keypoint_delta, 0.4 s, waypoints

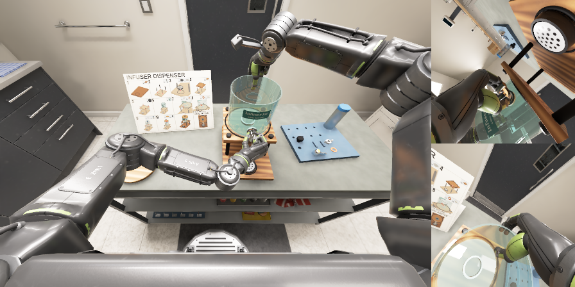R 147 304 547, 0 100 2, 5 -2 100, 39, tips 15 22 124, 24 76 125, 6 76 126, -10 40 66, -21 39 60. L 142 418 374, 4 -2 100, -99 -14 4, 7, tips 14 -35 124, 24 -60 125, 6 -55 123, -10 -43 57, -22 -41 52. Base. Head 0 52. Camera 599, 0 78 62, 100 0 0

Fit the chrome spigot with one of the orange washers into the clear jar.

R500508501501499512499501477t500500500i499482497m500481495r500500500l501500499 L499501506502499499488498500t502487496i499506498m500502500r500500500l500500500 B500500500 E500500
